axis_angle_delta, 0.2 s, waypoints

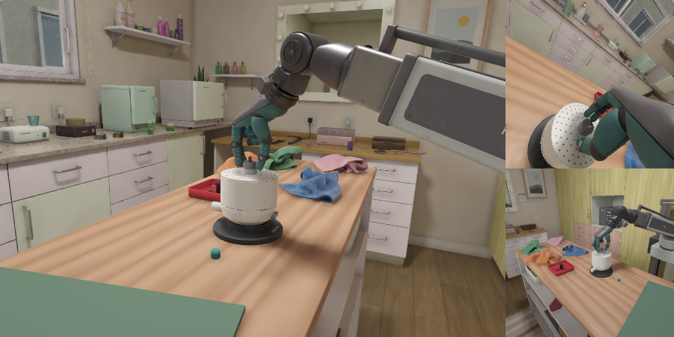R 642 -187 149, 0 -1 -100, 94 -33 0, 35, tips 15 22 122, 24 72 123, 6 73 123, -9 32 77, -18 32 69. Base. Camera 368 434 284, 39 -90 -22, -92 -40 3

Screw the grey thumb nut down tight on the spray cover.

position: -0.1 -0.1 0.0; rotation: 0.01 -0.01 1.00 29.0; gripper: 3.2; thumb: 0.0 0.3 0.0; index: 0.0 -0.2 0.0; middle: 0.1 -0.3 0.0; ring: 0.0 0.0 0.0; little: 0.0 0.0 0.1
base: 0.0 0.0 0.0
